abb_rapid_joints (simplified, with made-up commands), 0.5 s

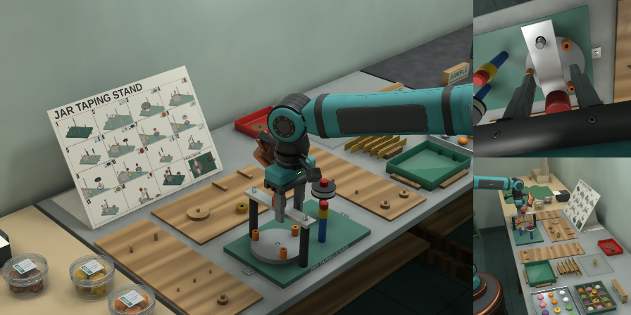R joints -10 -12 117 0 75 21, 515 80 118, 0 0 -100, 19 98 0, 46. Base. Camera -201 1247 997, 52 -71 -48, -81 -59 0
MoveAbsJ [-9.9,-12.3,116.8,0.1,75.5,20.8], v10, fine, tool0;
g_MoveTo 46.2;
Set_base [0.0,0.0,0.0];

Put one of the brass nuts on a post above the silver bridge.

MoveAbsJ [-7.4,-10.1,109.9,0.1,80.3,12.9], v100, fine, tool0;
